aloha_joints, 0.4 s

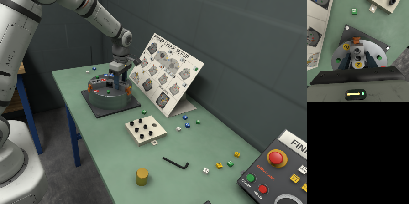R joints -17 28 100 0 51 82, 576 157 973, 1 0 -100, -90 -43 -1, 47. Torso joints 493. Base. Camera 146 -556 1474, 55 60 -58, 79 -61 12
[-0.296, 0.497, 1.743, 0.000, 0.893, 1.425, 0.43, 0.493, 0.000, 0.000, 0.000]

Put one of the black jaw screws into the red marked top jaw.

[-0.294, 0.469, 1.731, 0.000, 0.932, 1.410, 0.43, 0.493, 0.000, 0.000, 0.000]
